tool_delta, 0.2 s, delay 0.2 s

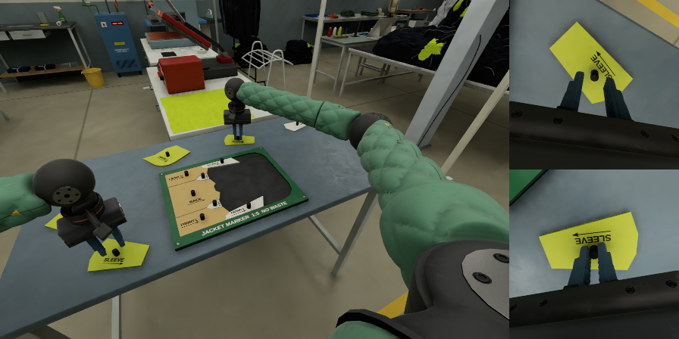R -71 513 854, 0 100 0, -100 0 -10, 12. L -347 488 300, 0 100 0, -79 0 -61, 30. Base. Camera 528, 0 63 77, 100 0 0

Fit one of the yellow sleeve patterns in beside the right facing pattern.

R500500487500500500488 L500500500 B500500500
